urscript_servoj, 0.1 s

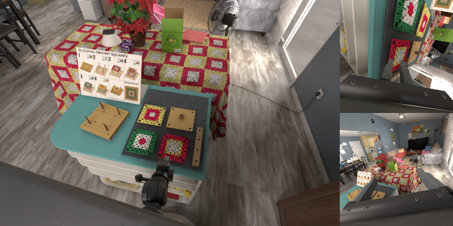R joints -1 63 50 131 -57 5 -88, 465 -424 1402, 86 50 -7, 51 -86 6, 110. L joints -12 6 -54 110 66 -37 -106, 384 110 877, 78 6 -62, 62 0 78, 19. Torso joints 895. Base. Camera 122 19 1585, 59 17 -79, 27 -96 0
servoj([-0.0151, 1.1065, 0.8719, 2.2867, -1.0005, 0.0957, -1.5341]) # right
rq_move(0) # right
servoj([-0.2063, 0.0982, -0.9501, 1.9210, 1.1587, -0.6443, -1.8494]) # left
rq_move(211) # left
set_torso([0.895])
set_base([0.000, 0.000, 0.0000])

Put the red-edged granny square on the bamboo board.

servoj([-0.0146, 1.1068, 0.8709, 2.2870, -0.9997, 0.0954, -1.5339]) # right
servoj([-0.1874, 0.0856, -0.9493, 1.8140, 1.0922, -0.6194, -1.7118]) # left
set_base([0.000, 0.000, 0.0003])
